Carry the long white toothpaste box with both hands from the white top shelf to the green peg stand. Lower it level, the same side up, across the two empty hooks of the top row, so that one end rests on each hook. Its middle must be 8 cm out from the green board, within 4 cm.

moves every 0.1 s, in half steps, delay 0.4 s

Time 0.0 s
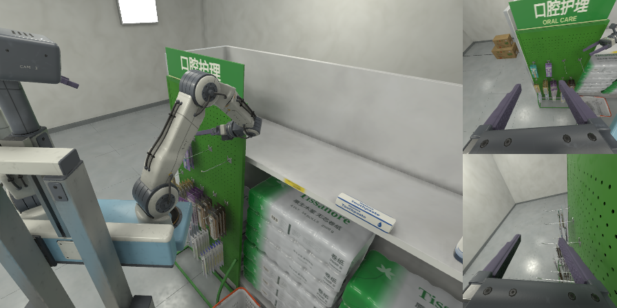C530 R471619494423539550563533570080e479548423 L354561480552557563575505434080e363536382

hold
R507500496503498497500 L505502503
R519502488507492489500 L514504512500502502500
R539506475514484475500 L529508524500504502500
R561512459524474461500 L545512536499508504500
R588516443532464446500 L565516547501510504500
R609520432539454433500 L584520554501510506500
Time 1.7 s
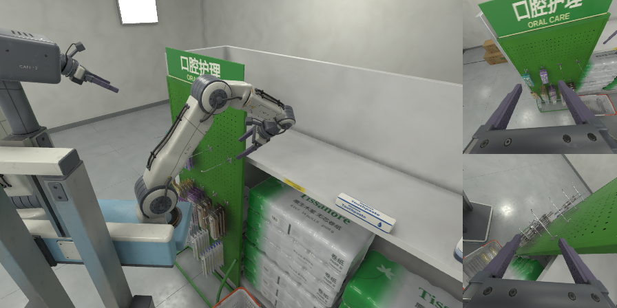C530 R511625470443574537506459591080e488549415 L385570497555560559567511426077e354535387

R640518417506418435500 L609558492511504505500
R642518416501416438500 L607560485513504505500
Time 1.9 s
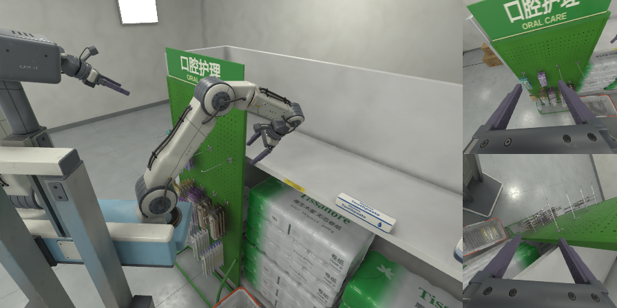C530 R522627464452582532478454586080e490550413 L394573499555560559565513425077e353535389

R642518416492414442500 L604564480517506506500
R641516413485412445500 L603564476519506507497
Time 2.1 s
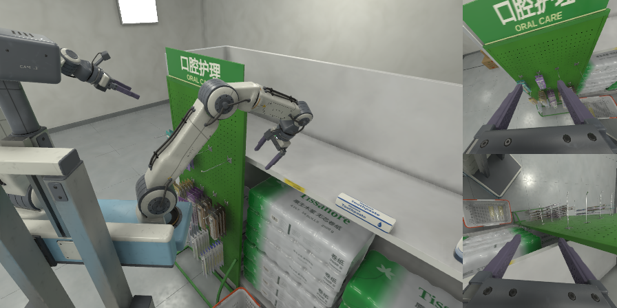C530 R533629457462588528452456576080e492552412 L403577500555559559564516425074e353534391

R641516413480412448500 L602564471521508507500
R642514416476412449500 L602562470525510508500
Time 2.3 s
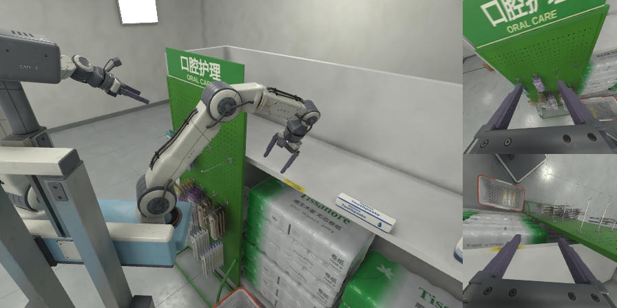C530 R544630451473593523429464561080e495553411 L412582500555558560563519425074e353534393

R642514416473412452500 L603558466529514509500
R642512416465412456500 L606554464531516510500
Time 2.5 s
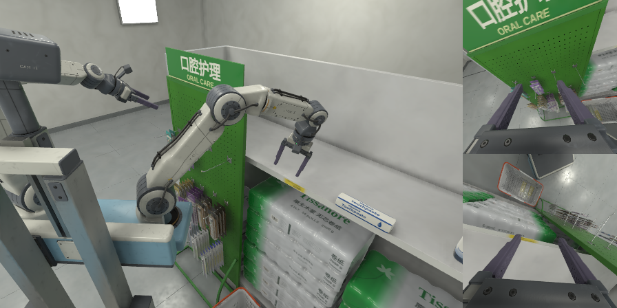C530 R556632444484597518412478543080e498555410 L420587499554557562562523425074e354534395

R640512415460412463500 L609546465533518510500
R641512413450414467500 L613540468535520509500
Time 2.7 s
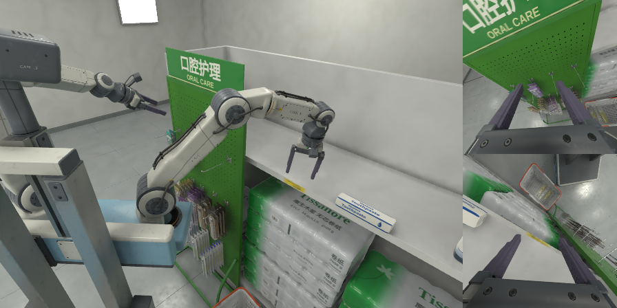C530 R567633437495599510402493521080e501558409 L428592497554555564560528425071e356534398

R641512413445416472500 L612536470535522509497
R640510415441418473500 L613534474535522509500
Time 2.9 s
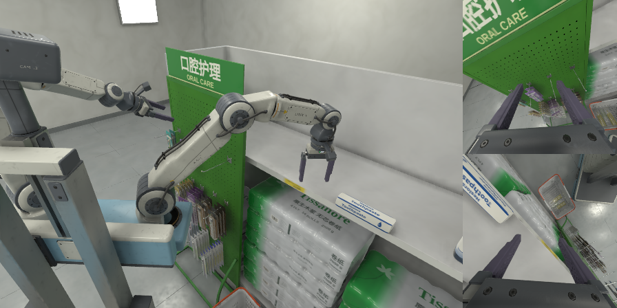C530 R578634430507600504400507497080e504560408 L436597495555551566557535426071e359535401

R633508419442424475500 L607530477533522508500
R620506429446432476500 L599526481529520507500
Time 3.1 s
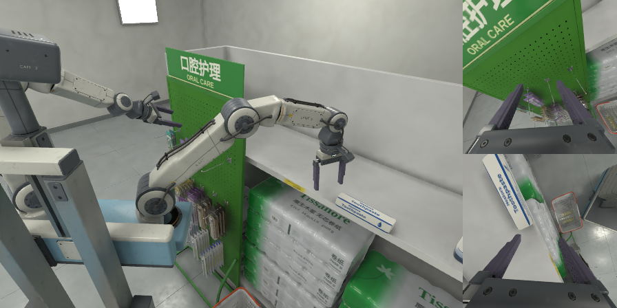C530 R589635424518598497405516472080e507564408 L445601492556547568552544427071e363536404

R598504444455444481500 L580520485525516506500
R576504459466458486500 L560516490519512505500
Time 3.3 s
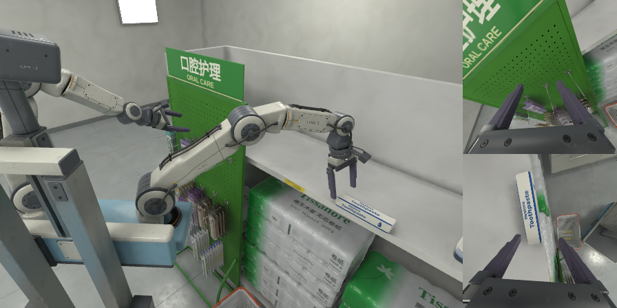C530 R601636417527596489416518448080e512570407 L454605490559542569547552428071e369537408

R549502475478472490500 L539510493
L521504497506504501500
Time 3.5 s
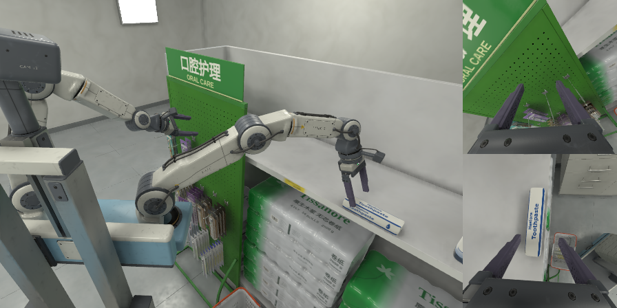C530 R612637410537591481431513429080e516576407 L463607488562537569541560431068e376539411

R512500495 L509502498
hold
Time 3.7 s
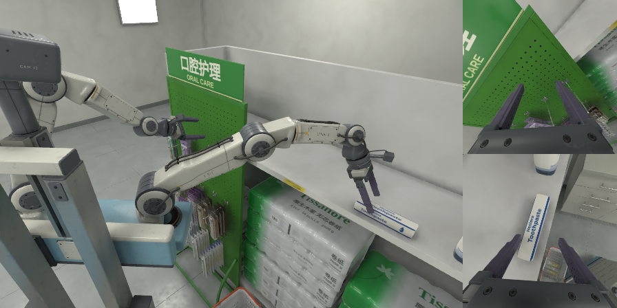C530 R618637406544587477442508419080e519581406 L469609487564534569537564433068e381541413

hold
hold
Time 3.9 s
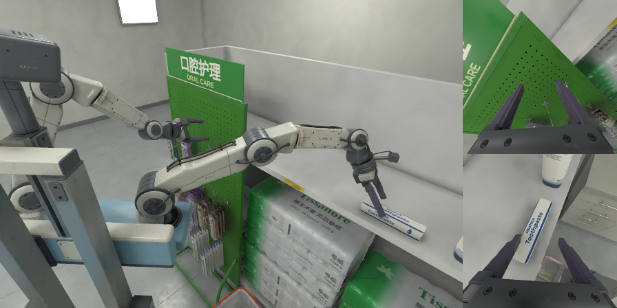C530 R625638402551582474453501412080e521585406 L474610486566531568534569436068e384543414

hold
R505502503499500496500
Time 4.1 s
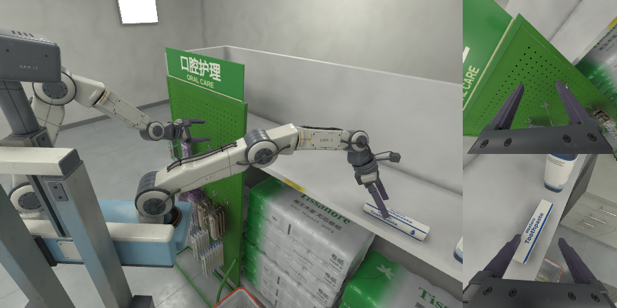C530 R626637402552581474456500410080e521585405 L475610486566531568533570436068e385543414

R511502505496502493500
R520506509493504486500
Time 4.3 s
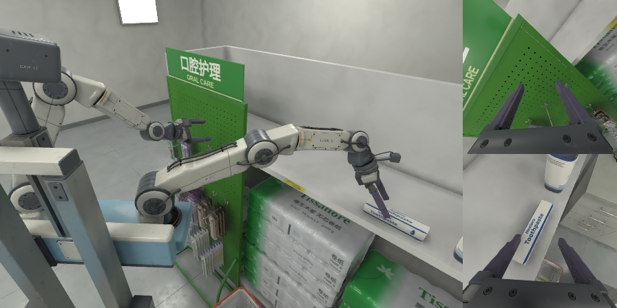C530 R627638401552581474456500410080e521585405 L475610486566531568533570436068e385543414

R528512513488506481500
R534526514489506479500
R534536512489504479500
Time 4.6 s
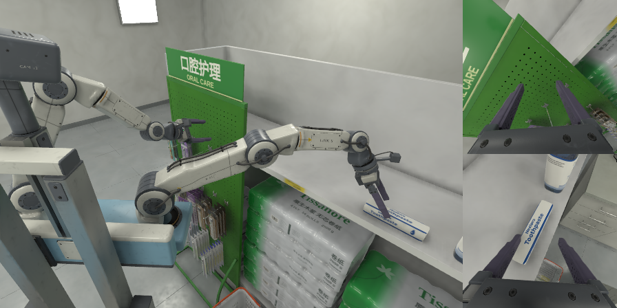C530 R627638402553581474456500410080e521585405 L475610486566531568533570436068e385543414

R530544505492502484500
R522548501495502488500
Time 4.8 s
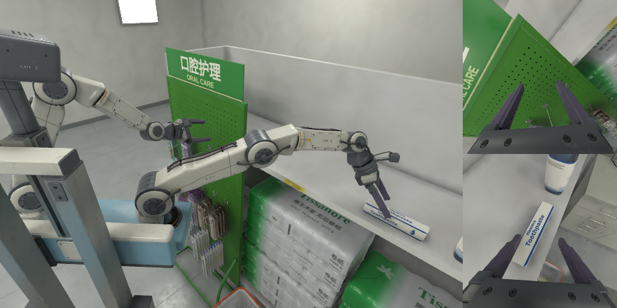C530 R628638402555579472455500411080e521586406 L475610486566531568533570436068e385543414

R515542499
R509532498
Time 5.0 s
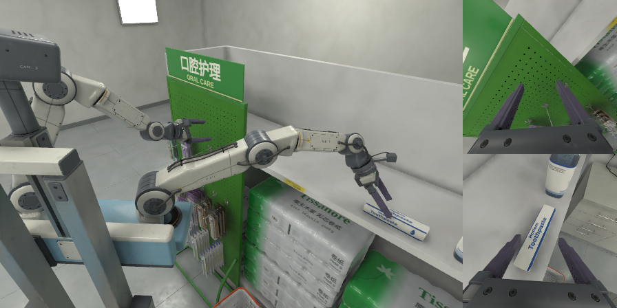C530 R631640403559575468453499412080e521588408 L475610486566531568533570436068e385543414

R504520499
hold
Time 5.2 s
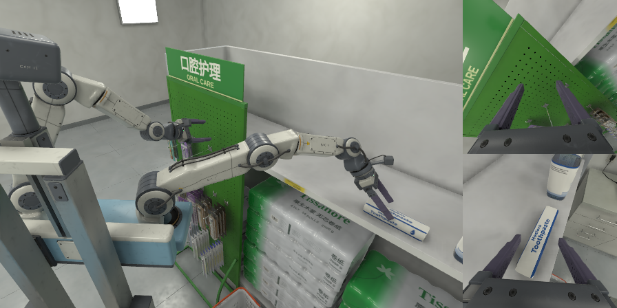C530 R633642404562571466452500412080e522591409 L475610486566531568533570436068e385543414

hold
R500500500500500500460
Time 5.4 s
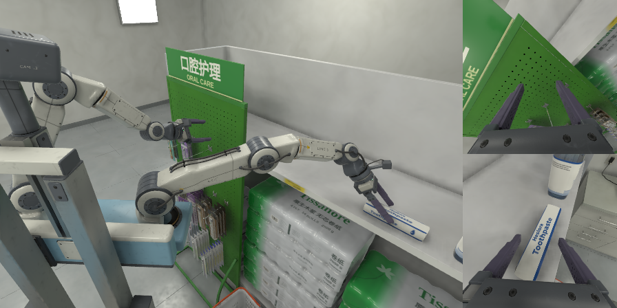C530 R635647404564569465452500412080e523594410 L475610486566531568533570436068e385543414

R500500500500500500460
R500500500500500500479
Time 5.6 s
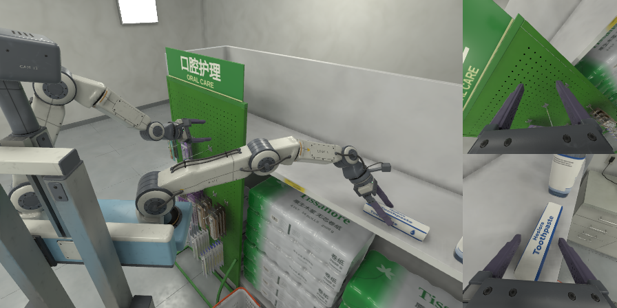C530 R635649404564568465452500412080e524595410 L475610486566531568533570436068e385543414

R500500500500500500492
hold
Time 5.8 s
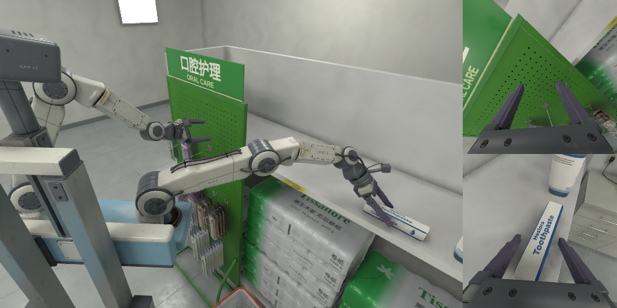C530 R635649404564568465452500412080e524596410 L475610486566531568533570436068e385543414

hold
R498500500500500500504
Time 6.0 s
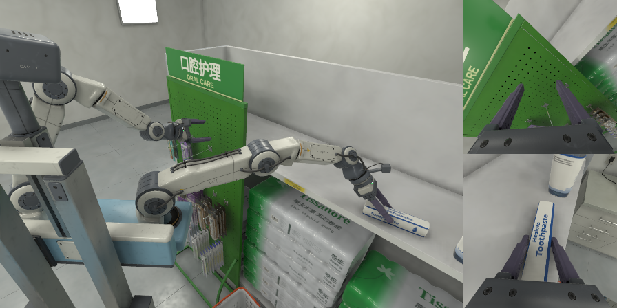C530 R635649404564568465452500412042e524596410 L475610486566531568533570436068e385543414

R490500506 L506504499504502501500
R478500515 L517512498508502502500
